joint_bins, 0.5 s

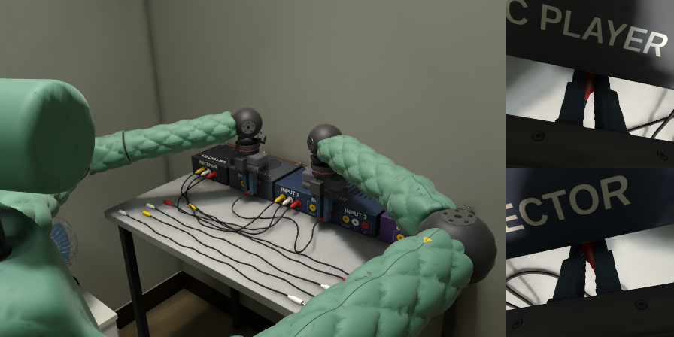R joints 91 4 -90 73 -90 90 -119, 835 212 816, -1 0 -100, 14 -99 0, 11. L joints 77 62 -72 96 84 -97 41, 796 470 817, 0 0 -100, 15 -99 0, 11. Torso joints 475. Base. Camera 17 -521 1431, 57 72 -40, 77 -64 -5

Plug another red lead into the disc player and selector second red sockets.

128 124 128 117 128 128 121 0 129 123 128 120 125 127 124 0 128 128 128 128
